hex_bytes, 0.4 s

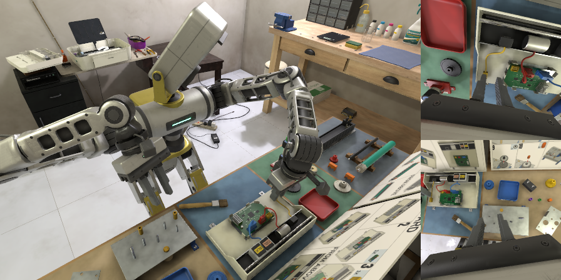R -107 464 385, 37 88 -29, -62 0 -79, 30. L 204 591 494, -11 98 16, -83 0 -56, 21. Base. Camera 1503, 1 62 78, 100 -1 0

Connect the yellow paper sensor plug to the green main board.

800800800800800800BB180C7848737F161E808D03800800800
